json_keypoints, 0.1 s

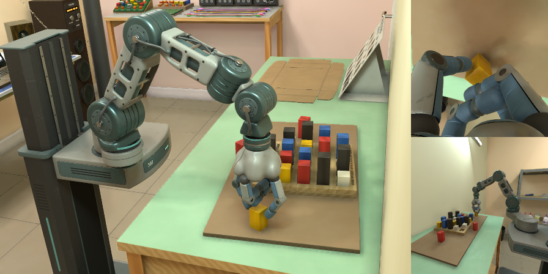R 556 -213 916, 0 0 -100, 91 -41 0, 38, tips 0 -28 158, -16 0 128, 0 29 157, 22 0 96. Base. Camera 803 -1115 1536, -34 84 -42, 94 35 -7
{"arm": {"points": [556.2, -213.4, 1036.2, 529.8, -201.4, 916.2, 582.8, -225.0, 916.2], "thumb": [0.0, -28.4, 157.5], "index": [-15.7, 0.0, 127.5], "middle": [0.0, 28.6, 157.3], "ring": [22.5, 0.0, 96.3]}, "base": [0.0, 0.0, 0.000]}

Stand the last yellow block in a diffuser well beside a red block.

{"arm": {"points": [556.2, -213.3, 1035.8, 530.6, -201.7, 915.8, 582.1, -224.6, 915.8], "thumb": [0.0, -26.4, 157.5], "index": [-19.0, 0.0, 124.9], "middle": [0.0, 25.5, 157.3], "ring": [23.4, 0.0, 98.6]}}
